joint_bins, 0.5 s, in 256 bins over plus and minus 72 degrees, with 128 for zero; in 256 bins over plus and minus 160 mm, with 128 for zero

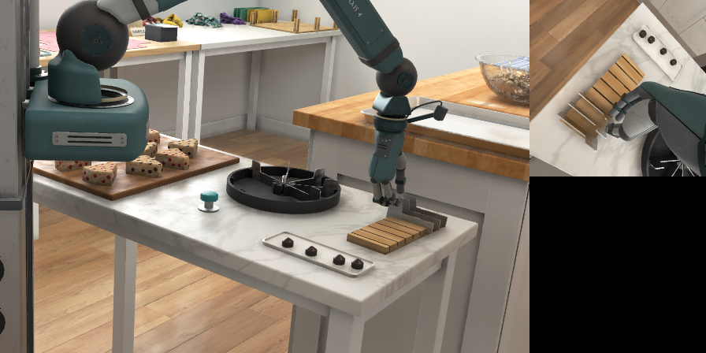R joints -5 51 86 43 147, 648 60 65, 47 37 -80, -63 -50 -60, 15, tips 15 32 125, 24 61 126, 6 62 125. Torso joints 670. Base. Camera 56 -1306 534, 22 93 -30, 98 -21 8

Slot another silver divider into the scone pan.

128 132 127 126 128 40 128 128 128 128 128 128 128 128 128 128 128 128 128
